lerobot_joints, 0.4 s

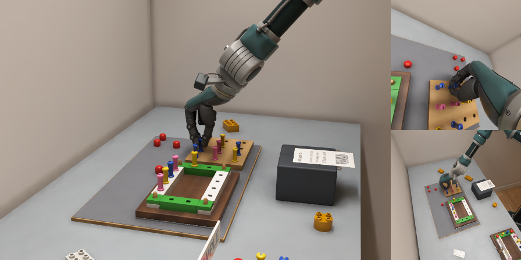R joints 38 118 -95 91 57 -26 98, 139 -745 49, -1 0 -100, 10 -100 0, 3, tips 15 35 124, 24 52 126, 6 55 125, -10 41 65, -21 39 59. Torso joints 669. Base. Camera 829 74 443, -60 -73 -33, -77 64 0
{"j1.pos": 37.5, "j2.pos": 118.2, "j3.pos": -95.0, "j4.pos": 91.1, "j5.pos": 57.0, "j6.pos": -26.0, "j7.pos": 97.9, "grip.pos": 4, "thumb_x.pos": 14.9, "thumb_y.pos": 35.1, "thumb_z.pos": 124.5, "index_x.pos": 24.3, "index_y.pos": 52.1, "index_z.pos": 125.9, "middle_x.pos": 6.1, "middle_y.pos": 54.9, "middle_z.pos": 125.2, "ring_x.pos": -9.6, "ring_y.pos": 40.7, "ring_z.pos": 65.4, "little_x.pos": -21.1, "little_y.pos": 38.9, "little_z.pos": 59.3, "t1.pos": 668.5, "forward.pos": 0.0, "left.pos": 0.0, "turn_left.pos": 0.0}

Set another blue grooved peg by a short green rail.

{"j1.pos": 37.0, "j2.pos": 118.8, "j3.pos": -94.3, "j4.pos": 91.4, "j5.pos": 57.9, "j6.pos": -26.1, "j7.pos": 97.1, "grip.pos": 0, "thumb_x.pos": 16.1, "thumb_y.pos": 45.6, "thumb_z.pos": 121.8, "index_x.pos": 22.7, "index_y.pos": 48.6, "index_z.pos": 124.3, "middle_x.pos": 6.1, "middle_y.pos": 51.9, "middle_z.pos": 124.0, "ring_x.pos": -9.5, "ring_y.pos": 40.7, "ring_z.pos": 61.3, "little_x.pos": -20.1, "little_y.pos": 39.4, "little_z.pos": 55.4, "t1.pos": 668.6, "forward.pos": 0.0, "left.pos": 0.0, "turn_left.pos": 0.0}
